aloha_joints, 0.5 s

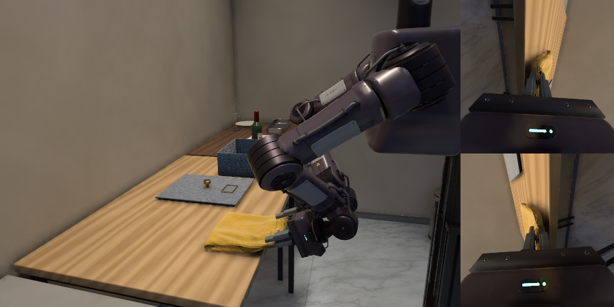R joints 59 13 -131 103 -61 -107 101, 374 -70 822, 92 1 -39, -39 0 -92, 7. L joints 60 14 -132 104 -60 -108 101, 374 82 822, 93 0 -38, 38 0 93, 7. Torso joints 780. Base. Camera 191 942 1333, 31 -91 -27, -95 -31 -4
[1.048, 0.246, -2.303, 1.820, -1.048, -1.881, 1.768, 0.07, 1.037, 0.225, -2.281, 1.806, -1.069, -1.870, 1.763, 0.07, 0.780, 0.000, 0.000, 0.000]

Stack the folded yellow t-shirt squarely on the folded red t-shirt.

[1.123, 0.357, -2.187, 1.979, -1.093, -1.769, 1.676, 0.04, 1.105, 0.337, -2.157, 1.965, -1.112, -1.765, 1.663, 0.04, 0.780, 0.000, 0.000, 0.000]
